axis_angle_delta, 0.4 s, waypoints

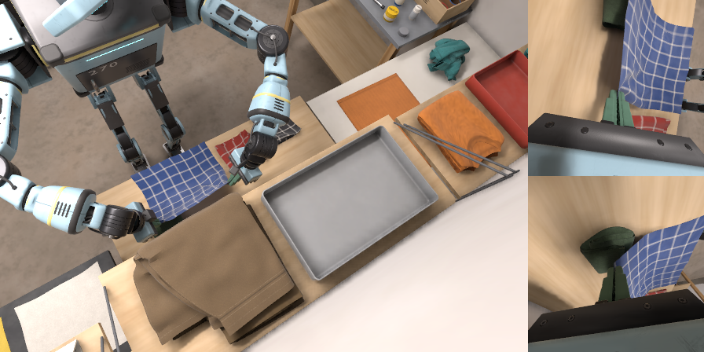R 586 -143 875, -1 34 -94, -100 1 1, 2. L 588 137 879, -1 -47 -88, -100 1 1, 2. Base. Camera 918 -84 1988, -25 27 -93, 53 84 10

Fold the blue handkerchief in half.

right position: 0.2 0.0 -0.1; rotation: -0.50 -0.66 -0.56 0.2; gripper: 0.0
left position: 0.2 0.0 0.0; rotation: -1.00 -0.01 0.00 0.5; gripper: 0.1
